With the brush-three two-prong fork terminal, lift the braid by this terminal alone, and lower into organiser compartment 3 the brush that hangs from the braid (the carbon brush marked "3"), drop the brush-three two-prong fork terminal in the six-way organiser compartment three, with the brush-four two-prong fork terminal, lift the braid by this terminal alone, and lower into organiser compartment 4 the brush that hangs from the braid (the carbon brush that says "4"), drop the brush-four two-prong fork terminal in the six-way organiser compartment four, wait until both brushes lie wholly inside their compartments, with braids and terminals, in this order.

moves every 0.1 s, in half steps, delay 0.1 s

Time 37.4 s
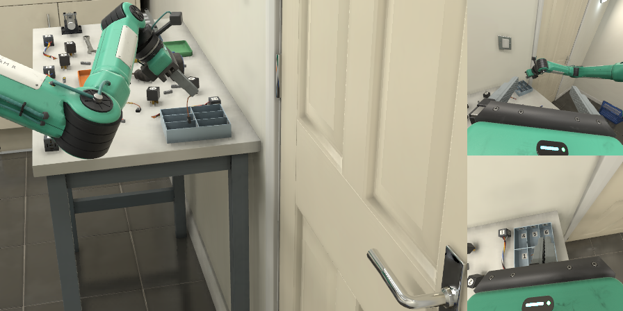C525 R477653656564576513521500402002e435628556 L370591695582507444444498417110e280668714

R487548495
R476540496e496506496
R470534499e504492496
R470534499e500500498
R472536499e494512501
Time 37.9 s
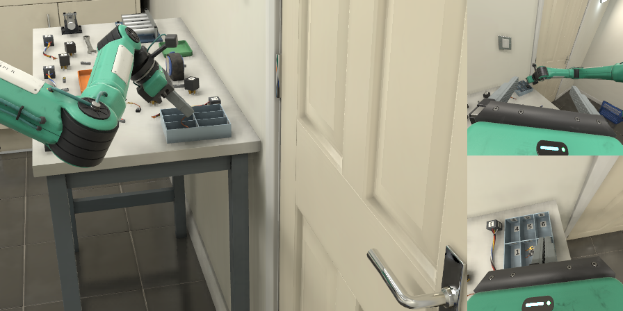C525 R472665655564576513520500402002e434630554 L370591695582507444444498417110e280668714

R476536498
R482528500
R488520499500500500514
R494508499500500500510
hold
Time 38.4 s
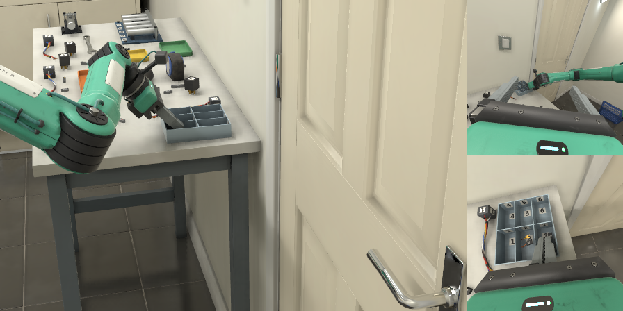C525 R468673655564576513519500402015e432633554 L370591695582507444444498417110e280668714

hold
hold
hold
hold
hold
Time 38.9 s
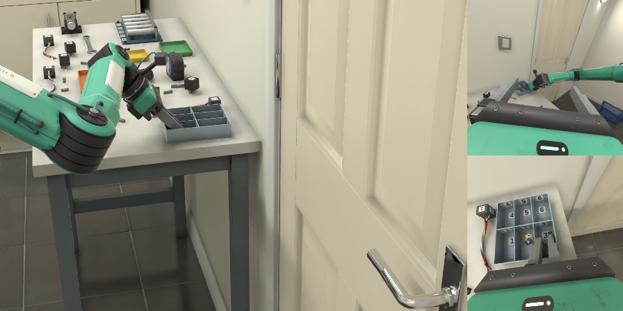C525 R468673655564576513519500402012e432633554 L370591695582507444444498417110e280668714

hold
hold
hold
hold
hold
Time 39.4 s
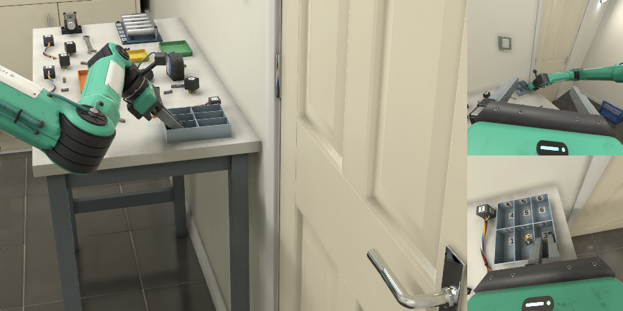C525 R468673655564576513519500402012e432633554 L370591695582507444444498417110e280668714

hold
hold
hold
hold
hold
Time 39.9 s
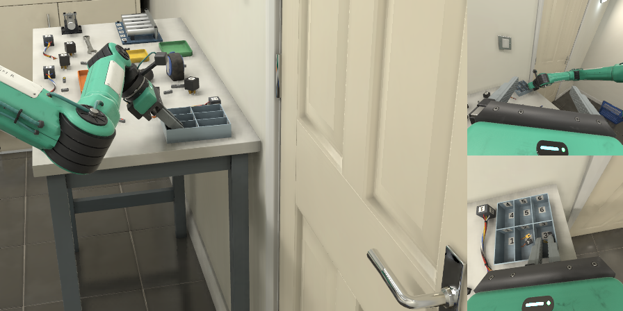C525 R468673655564576513519500402012e432633554 L370591695582507444444498417110e280668714

hold
R496486498
R496474498500502500500
R496464502505512506500e512480517
R496464504507526513500e519468528
